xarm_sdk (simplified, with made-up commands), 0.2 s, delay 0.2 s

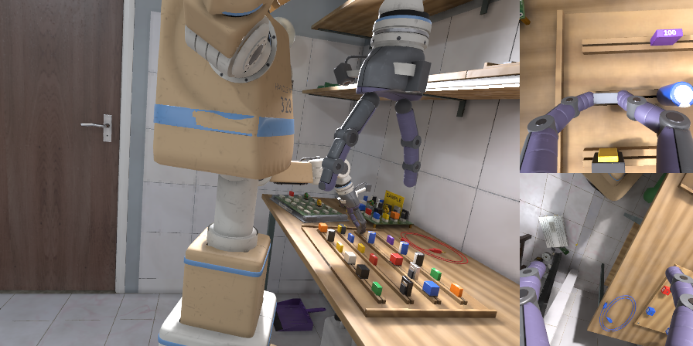R 241 -343 1139, 0 0 -100, 77 64 0, 126, tips 0 -74 146, 0 74 147. L 374 371 842, 49 16 -86, 31 -95 0, 19, tips 0 18 145, 0 -18 146. Base. Camera 158 -745 1204, -14 97 -19, 98 16 11
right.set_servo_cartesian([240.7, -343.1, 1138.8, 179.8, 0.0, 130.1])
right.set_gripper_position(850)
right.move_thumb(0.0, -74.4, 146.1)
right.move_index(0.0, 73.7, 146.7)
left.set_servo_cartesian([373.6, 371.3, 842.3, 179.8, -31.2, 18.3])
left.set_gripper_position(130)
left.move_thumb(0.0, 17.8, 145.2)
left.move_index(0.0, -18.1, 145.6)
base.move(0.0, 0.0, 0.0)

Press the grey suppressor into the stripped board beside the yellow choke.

right.set_servo_cartesian([240.6, -342.9, 1138.9, 179.8, 0.1, 130.1])
right.move_index(0.0, 73.6, 146.8)
left.set_servo_cartesian([371.7, 379.8, 892.1, 179.8, -31.2, 18.3])
left.set_gripper_position(31)
left.move_thumb(0.0, -8.0, 132.3)
left.move_index(0.0, 18.5, 124.9)
base.move(0.0, 0.1, 0.0)
